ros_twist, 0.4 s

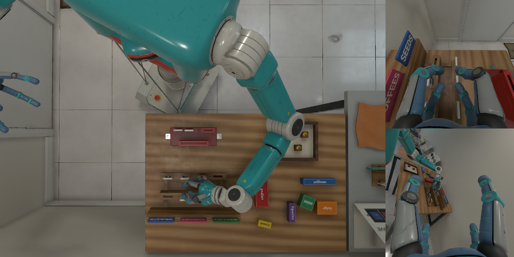R 406 -145 454, 10 98 -15, 99 -12 -10, 126, tips 0 -73 123, 72 0 123, 0 72 123, -72 0 123. L 450 350 148, 38 -67 -64, -40 -74 54, 33, tips 0 23 123, 23 0 123, 0 -23 123, -24 0 123. Base. Camera 253 265 1048, -1 -1 -100, -49 87 0

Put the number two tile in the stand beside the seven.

right_twist: {linear: {x: 0.001, y: 0.000, z: 0.000}, angular: {x: 0.00, y: 0.00, z: 0.00}}
right_gripper: {position: 0.126}
right_thumb: {thumb_x: 0.000, thumb_y: 0.000, thumb_z: 0.000}
right_index: {index_x: 0.000, index_y: 0.000, index_z: 0.000}
right_middle: {middle_x: 0.000, middle_y: 0.000, middle_z: 0.000}
right_ring: {ring_x: 0.000, ring_y: 0.000, ring_z: 0.000}
left_twist: {linear: {x: 0.100, y: 0.048, z: -0.026}, angular: {x: 0.00, y: 0.00, z: 0.00}}
left_gripper: {position: 0.034}
left_thumb: {thumb_x: 0.000, thumb_y: 0.000, thumb_z: 0.000}
left_index: {index_x: 0.000, index_y: 0.000, index_z: 0.000}
left_middle: {middle_x: 0.000, middle_y: 0.000, middle_z: 0.000}
left_ring: {ring_x: 0.000, ring_y: 0.000, ring_z: 0.000}
cmd_vel: {linear: {x: 0.000, y: 0.000}, angular: {z: 0.000}}
